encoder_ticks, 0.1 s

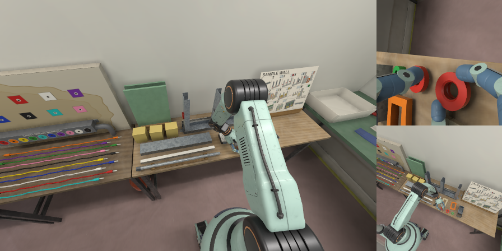R joints 7 57 96 128 -62 156, 399 -230 36, -40 -65 -64, 34 54 -77, 43, tips 0 -29 146, 27 14 147, -26 14 147. Torso joints 311. Base. Head -12 50. Camera 45 194 759, 63 -13 -77, -21 -98 0
2129,2694,3135,3508,1347,3828,43,0,-29,146,27,14,147,-26,14,147,311,0,0,2048,1912,2618

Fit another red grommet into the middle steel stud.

2120,2651,3167,3496,1334,3786,29,0,-29,146,20,13,145,-20,13,145,311,0,0,2048,1913,2618
